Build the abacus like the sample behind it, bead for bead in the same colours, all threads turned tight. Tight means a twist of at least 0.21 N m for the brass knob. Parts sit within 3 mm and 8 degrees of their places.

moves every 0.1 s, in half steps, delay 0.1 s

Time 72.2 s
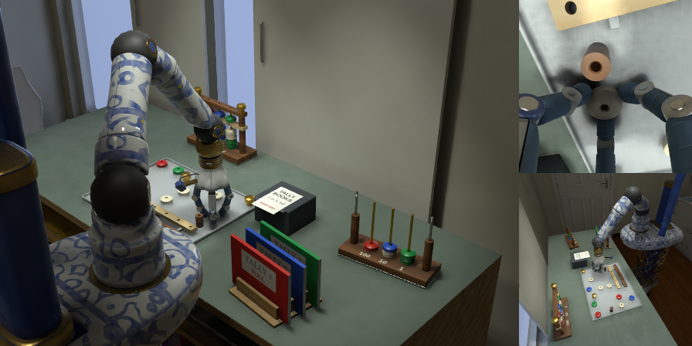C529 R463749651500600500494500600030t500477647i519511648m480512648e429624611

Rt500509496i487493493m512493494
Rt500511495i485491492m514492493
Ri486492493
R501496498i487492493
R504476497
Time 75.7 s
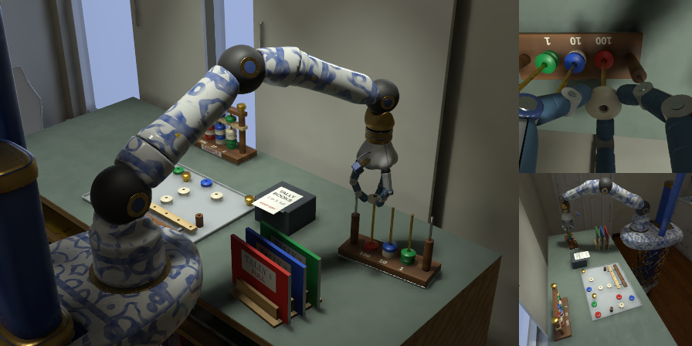C529 R560713608500600500460500592027t500477646i518510646m482510646e486624586

R500546500
R500556500
R500564500
R500564500
R500554500
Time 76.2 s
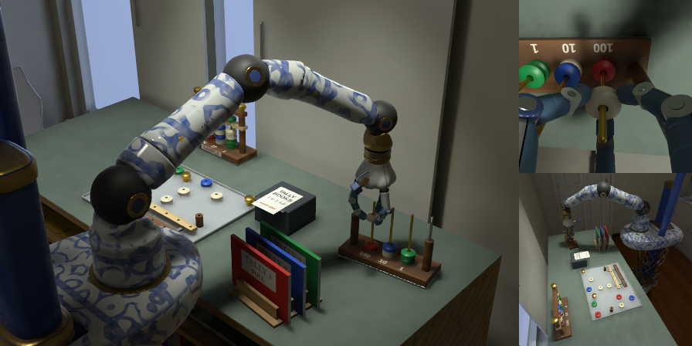C529 R560728608500600500460500592027t500477646i518510646m482510646e488631588

R500536500
R500518500
R500506500
hold
hold
Rt500509497i492493496m509493496
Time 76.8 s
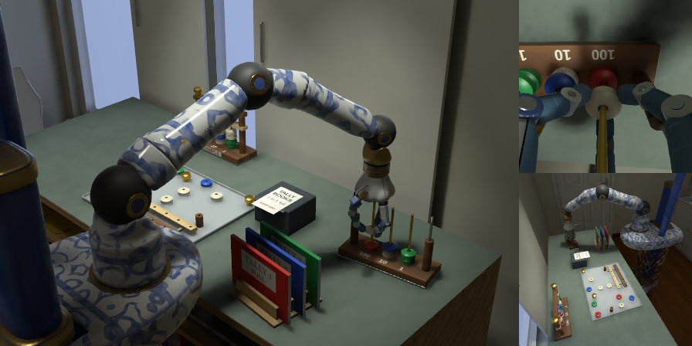C529 R560733608500600501460500592027t500477646i518510646m482510646e489634588

R500496500t500503499i497498499m503498499
Rt500499500i501500500m499500500
R500496500t500499500i501501500m499501500
Rt500498500i501501500m498501500
R500492500t500498500i502501500m498501500
R498472499t500494500i506503500m494503500
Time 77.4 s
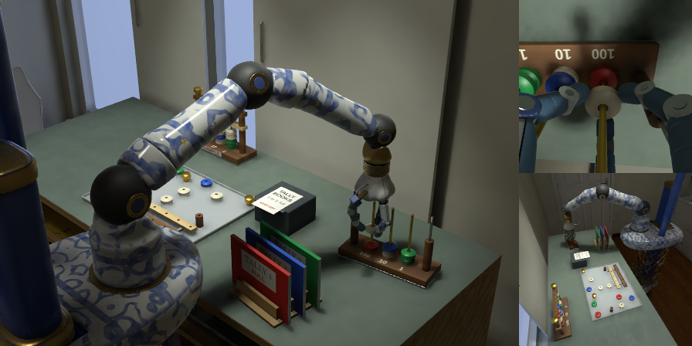C529 R560732608500600501460500592032t500474647i520511647m480511647e489634588

R498448499t500489500i511506500m490506500
R500416500t500492500
R500396500i506504500e480458491
R500392500499498502500e480462491
R494404503i501501500
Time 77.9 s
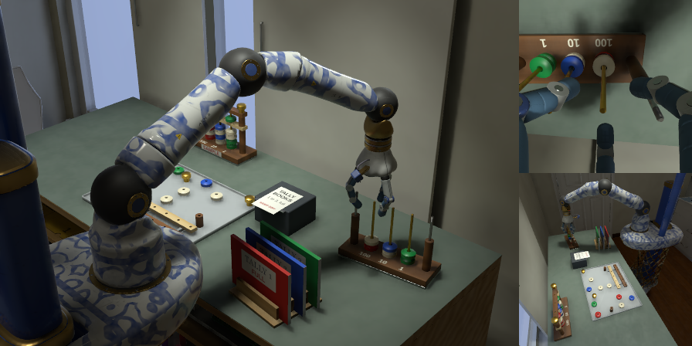C529 R560711608500600501460500592054t500465647i530517647m470517647e485624586

R471436520
R441468541
R412494561
R396508573
R390520576e426478535
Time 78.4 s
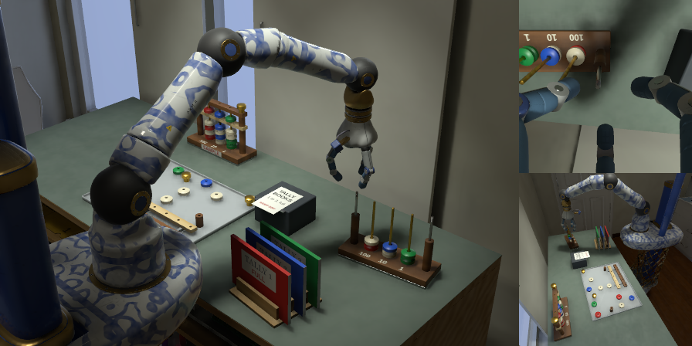C529 R544703620500600500460500592055t500465647i531517647m469517647e472614589

R389528578
R389534578
R390536576
R392538576
R392540577e442512535
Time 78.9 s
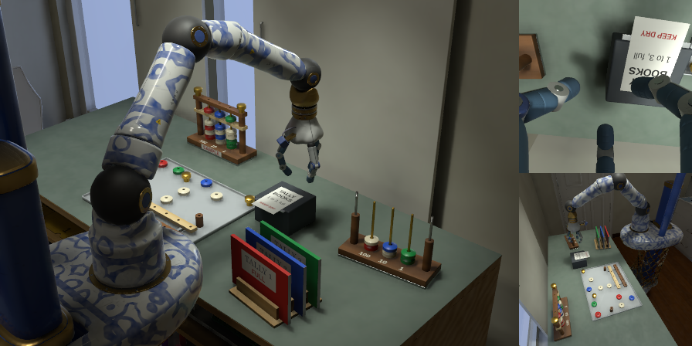C529 R515712640500600500460500592055t500465647i531517647m469517647e456612597

R390542576e440520538
R392544576
R392546576
R392546576
R392546576
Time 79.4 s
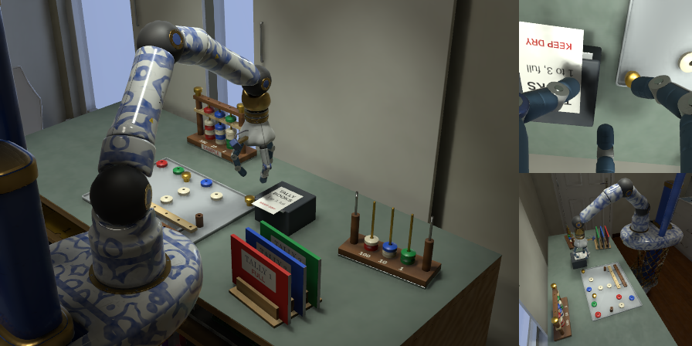C529 R490722658500600500460500592055t500465647i531517647m469517647e444617605

R393548574
R406550567500500500500e454552534
R419552556e459554533
R449552536e478546524
R477546517
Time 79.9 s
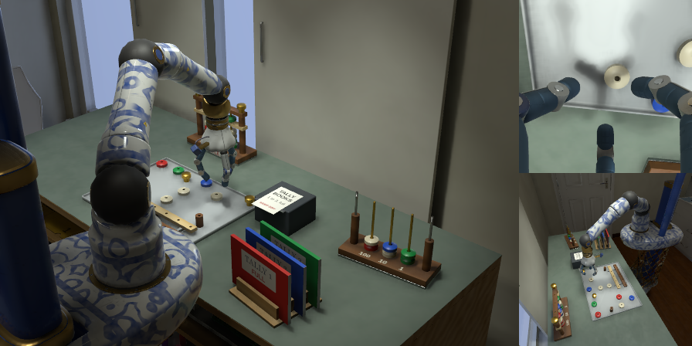C529 R466735676501600499460501591055t500465647i531517647m469517647e432630614

R494528503
R497510501
hold
hold
hold
hold
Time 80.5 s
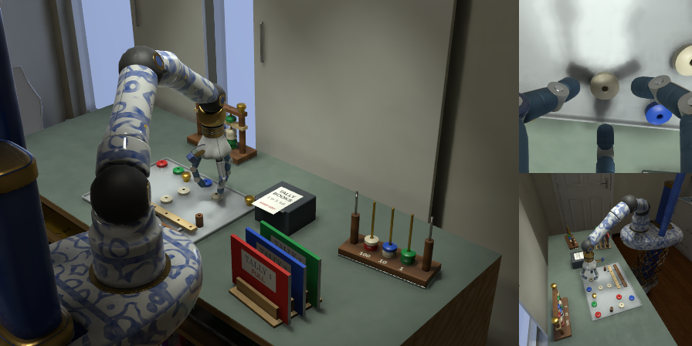C529 R464740677500600500460500592055t500465647i531517647m469517647e431634616

R503518499t500505500i495498500m505497500
R503536499
R501544498t500505500i495497500m505497500
R500538500t500505500i495497500m505497500
R500524500t500505500i495497500m505497500
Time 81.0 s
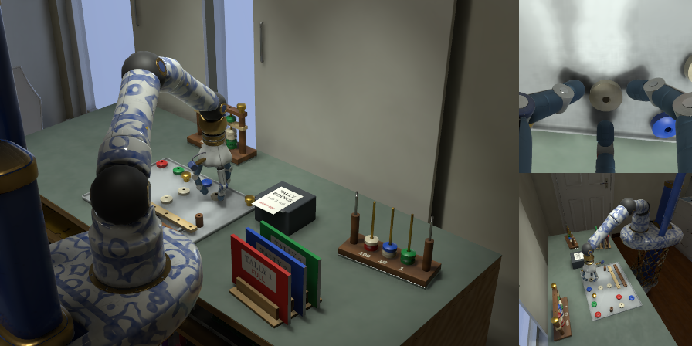C529 R464748677500600500460500592042t500471647i525515647m475514647e432639618

Rt500505500i495497500m505497500
Rt500505500i495497500m505497500
Rt500505500i495497500m505497500
Rt500505500i495497500m505497500
Rt500502499i497498499m503498499
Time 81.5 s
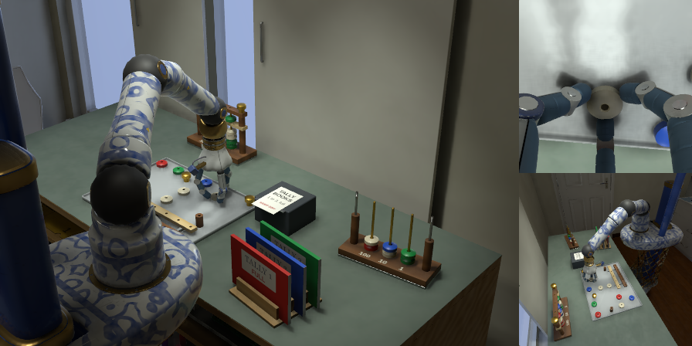C529 R464749677500600500460500592030t500477647i520512647m480511647e432640618

Rt500506497i492495496m508495496
Rt500510495i487492493m513493493
Rt500512495i486492492m514492492
hold
R501496498
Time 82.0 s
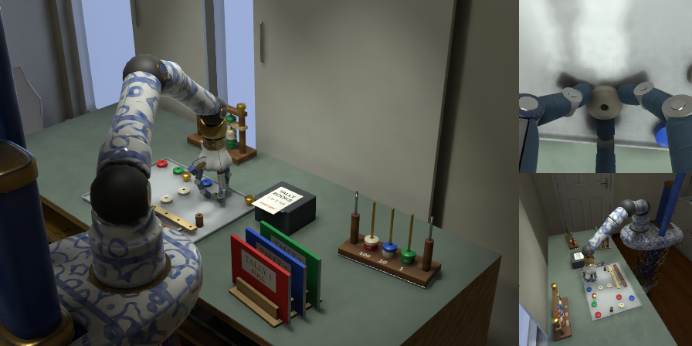C529 R464749677500600500460500592027t500478646i518511646m482511646e432640618

R505478496i487493494
R511456492
R534438475
R557432458e519444474
R578428445e529440468
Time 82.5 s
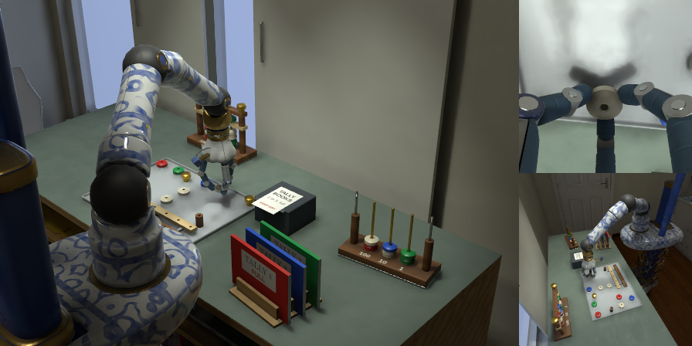C529 R471738672500600500460500592027t500478646i518511646m482511646e435630614

R587428436e537442466
R594432433e542446464
R597438430e544454465
R600444429i487492494m512491494e546464466
R600448429e548470467
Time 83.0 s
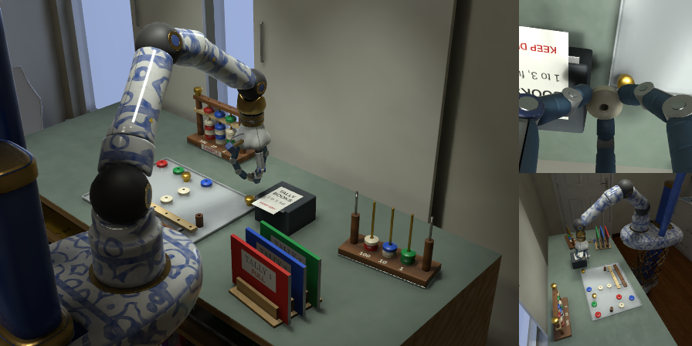C529 R492723657500600500460500592027t500478646i518511646m482511646e443618606

R601450428e550476466
R601454428e550482468
R604456427e551488469
R604456427e553492470
R604458427e555498471
